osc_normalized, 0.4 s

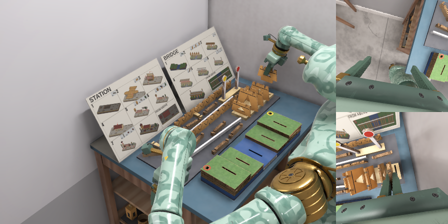R 582 -555 141, 34 2 -94, 0 -100 -2, 5. L 427 300 204, 20 0 -98, -1 -100 0, 110. Base. Camera -102 850 1037, 55 -59 -59, -75 -65 -5

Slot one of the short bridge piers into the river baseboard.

[-0.381, 0.397, 0.176, 0.143, -0.002, -0.022, 0.99, 0.000, 0.000, 0.000, 0.000, 0.000, 0.000, -1.00, 0.000, 0.000, 0.000]
